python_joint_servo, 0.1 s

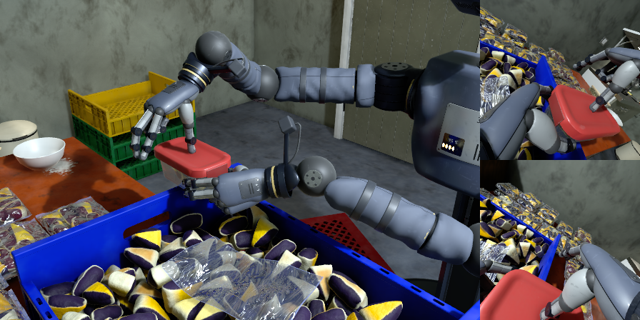R joints 85 54 -56 87 64 -74 30, 666 -333 958, 22 8 -97, 98 -2 22, 96, tips 15 -11 123, 24 104 125, 6 106 126, -10 41 66, -22 39 59. L joints 65 -6 -61 71 -148 35 -80, 614 -282 895, -1 -95 -31, -100 1 -1, 71, tips 15 -3 124, 24 -89 125, 6 -89 125, -10 -43 56, -22 -42 50. Torso joints 480. Camera 1107 397 1352, -58 -68 -44, -75 66 -1
right.servo_j([1.485, 0.943, -0.985, 1.514, 1.115, -1.286, 0.531])
right.gripper.move(0.096)
right.move_thumb(0.015, -0.011, 0.123)
right.move_index(0.024, 0.104, 0.125)
right.move_middle(0.006, 0.106, 0.126)
right.move_ring(-0.010, 0.041, 0.066)
right.move_little(-0.022, 0.039, 0.059)
left.servo_j([1.139, -0.111, -1.066, 1.241, -2.577, 0.613, -1.389])
left.gripper.move(0.071)
left.move_thumb(0.015, -0.003, 0.124)
left.move_index(0.024, -0.089, 0.125)
left.move_middle(0.006, -0.089, 0.125)
left.move_ring(-0.010, -0.043, 0.056)
left.move_little(-0.022, -0.042, 0.050)
torso.move(0.480)

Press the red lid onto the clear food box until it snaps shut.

right.servo_j([1.526, 0.939, -0.964, 1.510, 1.152, -1.353, 0.528])
right.move_thumb(0.016, -0.016, 0.122)
right.move_index(0.024, 0.105, 0.125)
left.servo_j([1.141, -0.107, -1.067, 1.244, -2.570, 0.613, -1.392])
left.gripper.move(0.056)
left.move_thumb(0.018, -0.018, 0.124)
left.move_index(0.023, -0.079, 0.125)
left.move_middle(0.006, -0.084, 0.124)
left.move_little(-0.021, -0.041, 0.051)
